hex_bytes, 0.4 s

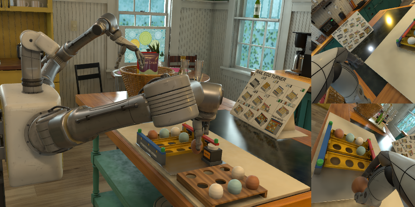R 168 448 1111, 0 100 -1, 6 1 100, 23, tips 14 22 134, 16 75 136, 7 48 68, -11 46 60. L -117 265 1612, 0 100 0, -99 0 -12, 104, tips 9 10 133, 25 -112 135, 6 -113 135, -11 -113 131. Base. Camera 561, 1 27 96, 100 -4 0

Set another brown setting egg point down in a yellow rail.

A4ABEF784800800800EBF8008008008008008008008008008008008007FB802801800800800000800800800800800800800800800800800800800800800
